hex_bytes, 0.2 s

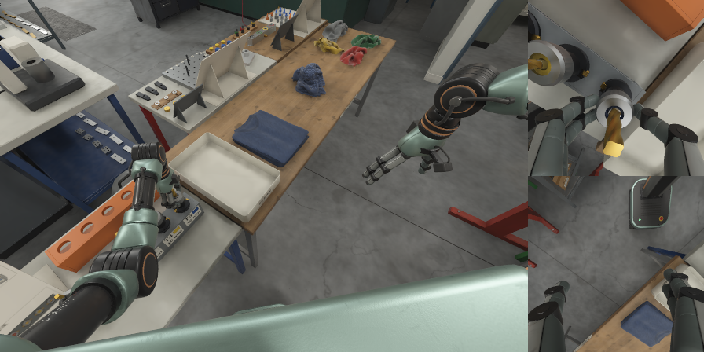R 337 455 327, 0 100 0, -99 0 -16, 126, tips 0 -75 146, 12 74 147, -12 74 147. L -324 710 401, 0 100 -1, 3 1 100, 45, tips 0 31 145, 12 -31 147, -12 -31 147. Base. Camera 875, 0 82 57, 100 0 0

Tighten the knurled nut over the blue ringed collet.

8008008008008008000008008008008008008008008008007F87FD8048048029B1C828007247B68008BC7CE8008C57CF800800800
